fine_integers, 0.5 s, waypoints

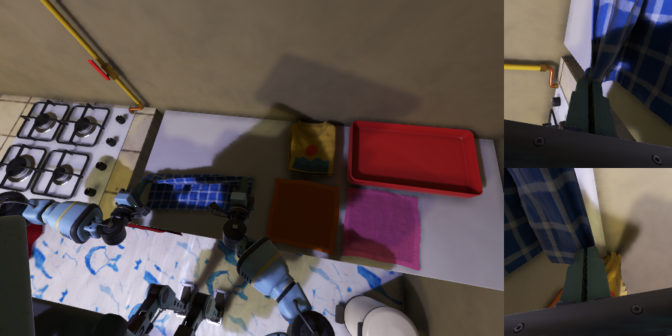R 598 -308 113, 91 6 -41, 41 2 91, 2. L 548 88 93, 91 4 -41, -41 -2 -91, 3. Base. Camera 370 -456 898, 33 15 -93, 16 -98 -11
59816,-30838,11264,14752,15656,10202,199,54773,8755,9250,-15381,14743,-9496,261,0,0,0

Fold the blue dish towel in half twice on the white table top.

60758,-30959,12461,14753,15632,10193,317,55425,8775,9965,-15380,14728,-9497,345,8,-9,0
